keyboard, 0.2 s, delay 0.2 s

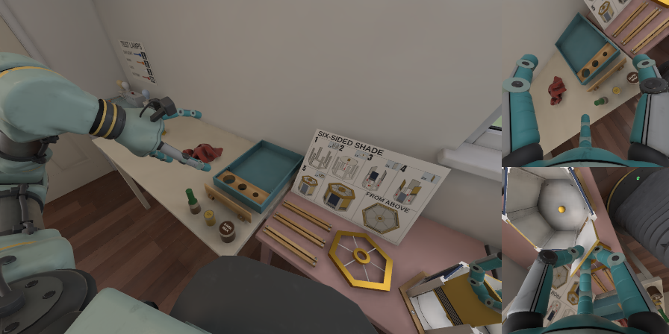R 452 395 76, -1 100 -1, -99 -1 12, 0, tips 0 -10 145, 4 3 145, -5 3 144. L -153 235 342, 50 68 53, 62 15 -77, 142, tips 0 82 147, 71 -41 147, -71 -41 147. Base. Camera 608, 0 66 75, 100 0 0

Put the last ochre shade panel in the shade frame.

R> f21 w1 z41
